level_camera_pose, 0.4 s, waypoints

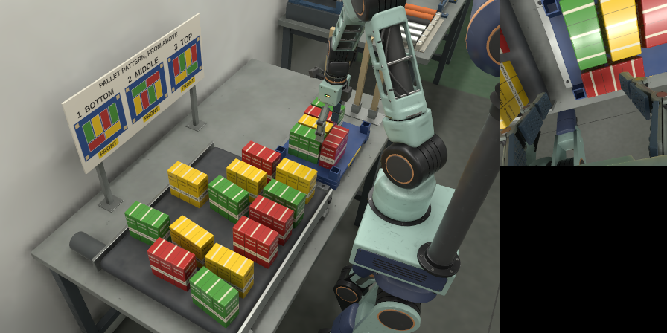R 249 925 1154, -1 100 1, 53 0 85, 105. Base. Camera 1065, 0 69 73, 100 0 0
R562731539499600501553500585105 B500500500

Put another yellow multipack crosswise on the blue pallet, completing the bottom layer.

R533726510500600500555500583066
